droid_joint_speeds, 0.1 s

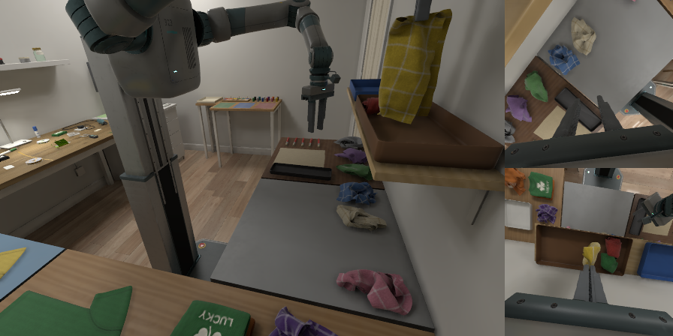R joints 112 3 -101 38 -70 99 -145, 778 -62 1413, 6 0 -100, 0 100 0, 2. L joints 101 35 -124 110 -91 60 33, 560 193 1062, 0 0 -100, -64 -77 0, 41. Torso joints 923. Camera 591 -769 1377, -27 85 -46, 96 28 -5

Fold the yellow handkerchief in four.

[0.00, 0.00, 0.00, 0.00, 0.00, 0.00, 0.00, 1.00, 0.00, 0.00, 0.00, 0.00, 0.00, 0.00, 0.00, 0.68, 0.000]
